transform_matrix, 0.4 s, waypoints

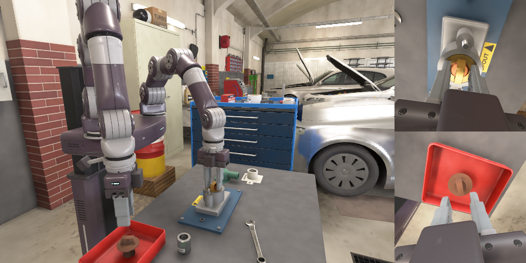R 251 -402 114, 0 1 -100, 31 -95 -1, 31. L 415 -134 83, 0 0 -100, -98 19 0, 30. Base. Camera 545 -829 433, -25 94 -23, 97 25 -2
right matrix: 0.949 0.315 -0.004 0.251 0.315 -0.949 0.007 -0.402 -0.002 -0.008 -1.000 0.114; gripper: 0.031
left matrix: -0.189 -0.982 0.003 0.415 -0.982 0.189 -0.001 -0.134 0.000 -0.003 -1.000 0.083; gripper: 0.030
base: 0.000 0.000 0.000

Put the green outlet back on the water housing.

right matrix: 0.949 0.315 -0.004 0.251 0.315 -0.949 0.006 -0.402 -0.002 -0.007 -1.000 0.114
left matrix: -0.146 -0.989 0.002 0.415 -0.989 0.146 0.000 -0.125 -0.001 -0.002 -1.000 0.103
